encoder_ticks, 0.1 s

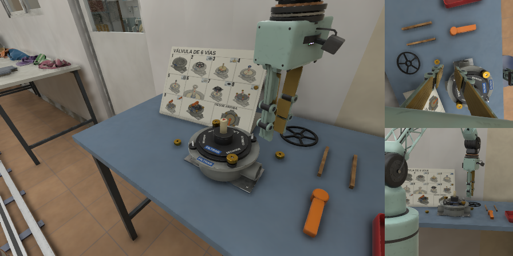R joints 30 41 102 0 36 79, 710 -391 137, 1 -1 -100, -95 33 -1, 39. Torso joints 157. Base. Camera 276 -490 406, 64 55 -54, 62 -78 -6
2388,2516,3208,2050,2460,2947,39,157,0,0,2048

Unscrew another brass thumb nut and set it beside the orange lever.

2395,2480,3267,2046,2448,3160,39,157,0,0,2048
